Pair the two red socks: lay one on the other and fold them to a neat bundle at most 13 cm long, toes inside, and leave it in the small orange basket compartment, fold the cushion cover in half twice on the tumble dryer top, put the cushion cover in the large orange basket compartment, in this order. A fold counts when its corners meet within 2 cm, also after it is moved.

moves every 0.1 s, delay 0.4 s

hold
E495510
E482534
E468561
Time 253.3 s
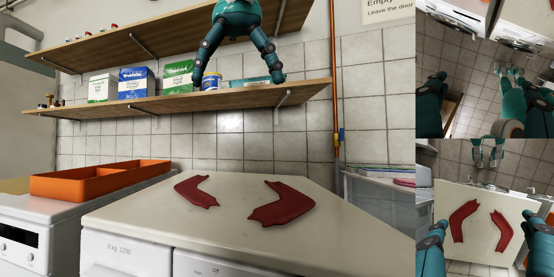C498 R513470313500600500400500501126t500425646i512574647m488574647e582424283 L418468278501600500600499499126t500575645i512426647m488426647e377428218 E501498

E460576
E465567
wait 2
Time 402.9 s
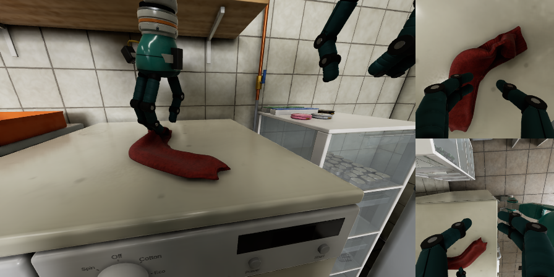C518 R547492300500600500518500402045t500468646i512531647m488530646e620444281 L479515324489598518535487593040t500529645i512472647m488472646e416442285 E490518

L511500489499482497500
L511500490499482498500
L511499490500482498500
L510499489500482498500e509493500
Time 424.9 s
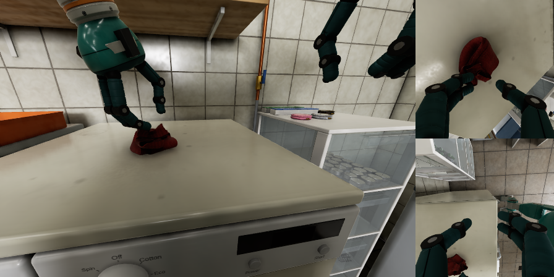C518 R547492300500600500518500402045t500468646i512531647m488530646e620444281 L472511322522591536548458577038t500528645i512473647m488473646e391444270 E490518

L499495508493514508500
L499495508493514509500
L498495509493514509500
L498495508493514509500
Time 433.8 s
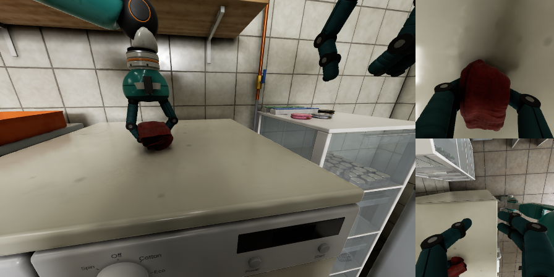C518 R547492300500600500518500402045t500468646i512531647m488530646e620444281 L469527329500600500590500544008t500515642i512489644m488490644e409452285 E490518

L498484498i500501500
L498485498i500501500m500501500
L499488499t500500501
L500492499t500501500
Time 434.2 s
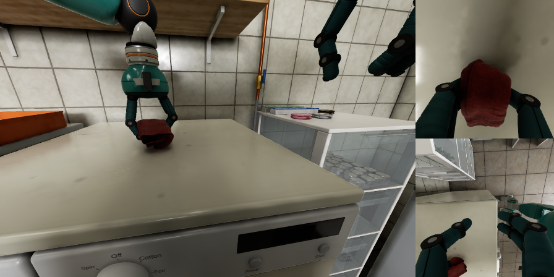C518 R547492300500600500518500402045t500468646i512531647m488530646e620444281 L469523328500600500590500544013t500518644i512488646m488489646e409450284 E490518

Lm500500501
hold
hold
Li500500501
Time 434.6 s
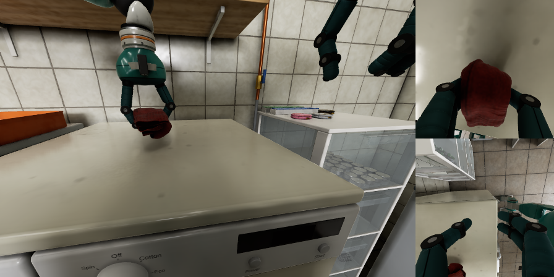C518 R547492300500600500518500402045t500468646i512531647m488530646e620444281 L468517328500600500590500544014t500520645i512488646m488489646e408447283 E490518

L500500500
L498499499
L494497498500501500500i500501499
L487493496500502500500
L477489492500503500500e480491486
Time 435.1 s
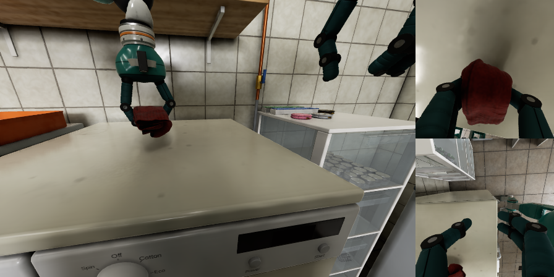C518 R547492300500600500518500402045t500468646i512531647m488530646e620444281 L468517328500600500590500544016t500521645i512487647m488488647e408447283 E490518

L469486488500503500500t500500501e475490481
L465483487500504500500e472490477
L464482487500504500500
L464482487500504500500t500499500
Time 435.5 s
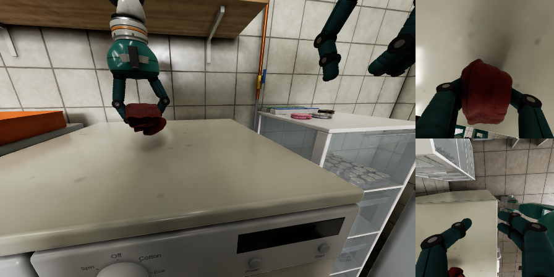C518 R547492300500600500518500402045t500468646i512531647m488530646e620444281 L462514326500600500591500542016t500521645i512488646m488488647e403445280 E490518

L463483487500504500500
L462484487500504500500
L461486486500504501500i500501500
L459491486500503501500
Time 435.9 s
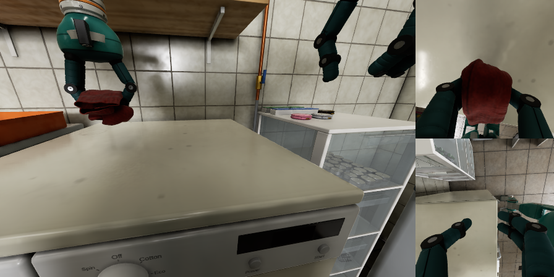C518 R547492300500600500518500402045t500468646i512531647m488530646e620444281 L446507320500600500593500536016t500521646i512488646m488488647e390442269 E490518

L456495485499503500500
L454497485499503500500e480499465
L453498485500502500500
L454499485500502500500
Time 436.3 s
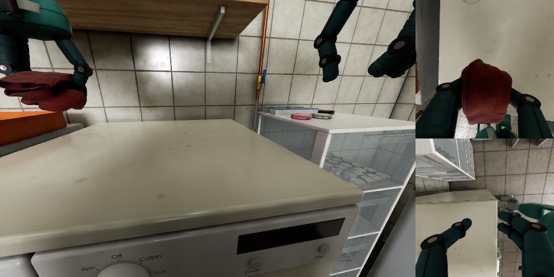C518 R547492300500600500518500402045t500468646i512531647m488530646e620444281 L429501314500600501595500531016t500521646i512488646m488488647e380441256 E490518

L454500485500502501500
L453499486500503501500
L453499486500503500500
L453499485500502500500
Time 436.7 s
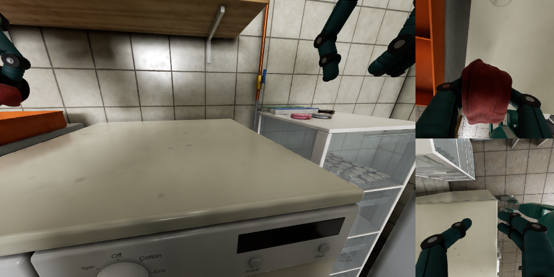C518 R547492300500600500518500402045t500468646i512531647m488530646e620444281 L408500307501600500596499528016t500521646i512488646m488488647e372442241 E490518

L453500485500502501500
L453500485500503501500
L454499485
L456499486500502500500
